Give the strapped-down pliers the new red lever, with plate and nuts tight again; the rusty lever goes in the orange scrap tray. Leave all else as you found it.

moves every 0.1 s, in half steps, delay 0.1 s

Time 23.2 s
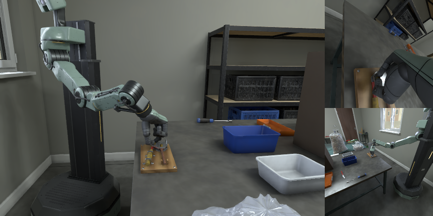C513 R490582446512599491558500581000t522541629i525567630m508554576r486552568e410538482

R498502498507558495500t500498500i499503500
R498502498507560493500t500496500i499504500
R498502498507566493500t501496500
R498500498509574493500t501498500i500503500m500499502r500499502
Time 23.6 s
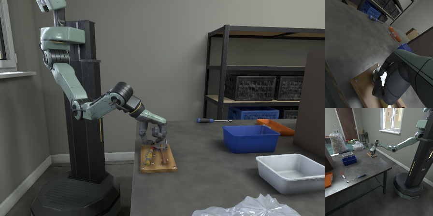C513 R490582445512599491590493543005t522538629i524571630m508554576r486552568e402555489

R498500500509578493500t500501500m500499507r500498506
R498500500507576493500m500498509r500499506
R498500500507574493500m500499509r500499507
R498500500507572493500m500500506r501499506
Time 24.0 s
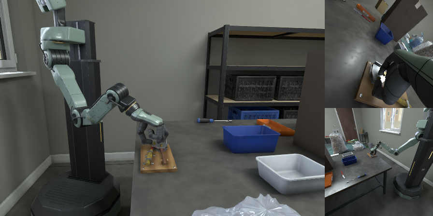C513 R489582445512599492599488493006t523538629i524573630m508552582r486550573e396568499

R498502500507572495500m500501504r501498505
R498502500507572495500
R498500500507572495500
R498500502507572495500m500500501
